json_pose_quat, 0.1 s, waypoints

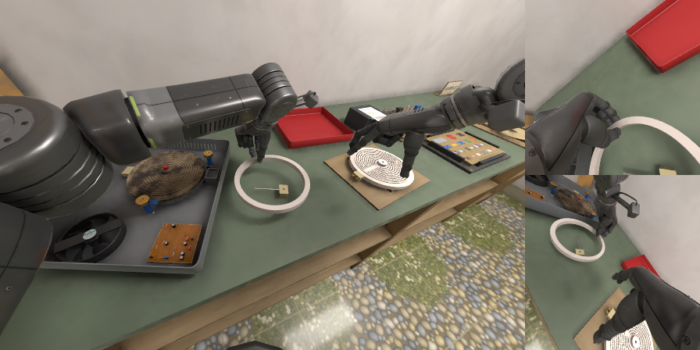R 490 -358 137, 0 0 -100, 79 61 0, 96, tips 15 -12 123, 24 106 124, 7 106 125, -10 41 66, -22 39 60. L 625 -103 67, -10 -4 -99, -97 -22 11, 7, tips 15 -36 124, 23 -58 125, 6 -57 125, -10 -43 56, -22 -42 51. Base. Head -12 28. Camera 238 -22 385, 69 -18 -71, -19 -98 6
{"right": {"position": [0.490, -0.358, 0.137], "rotation": [0.001, -0.440, -0.898, 0.000], "gripper": 0.096, "thumb": [0.015, -0.012, 0.123], "index": [0.024, 0.106, 0.124], "middle": [0.007, 0.106, 0.125], "ring": [-0.010, 0.041, 0.066], "little": [-0.022, 0.039, 0.060]}, "left": {"position": [0.625, -0.103, 0.067], "rotation": [0.047, 0.781, -0.622, -0.029], "gripper": 0.007, "thumb": [0.015, -0.036, 0.124], "index": [0.023, -0.058, 0.125], "middle": [0.006, -0.057, 0.125], "ring": [-0.010, -0.043, 0.056], "little": [-0.022, -0.042, 0.051]}, "base": [0.000, 0.000, 0.000], "head": [-0.201, 0.481]}

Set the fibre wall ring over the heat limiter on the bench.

{"right": {"position": [0.490, -0.358, 0.138], "rotation": [0.001, -0.442, -0.897, 0.000], "index": [0.023, 0.106, 0.124], "ring": [-0.010, 0.041, 0.065], "little": [-0.021, 0.039, 0.060]}, "left": {"position": [0.625, -0.103, 0.019], "rotation": [0.048, 0.781, -0.622, -0.028], "gripper": 0.000, "thumb": [0.017, -0.056, 0.117], "index": [0.022, -0.048, 0.122], "middle": [0.005, -0.048, 0.121], "little": [-0.021, -0.041, 0.051]}, "base": [0.001, 0.000, -0.001], "head": [-0.204, 0.476]}
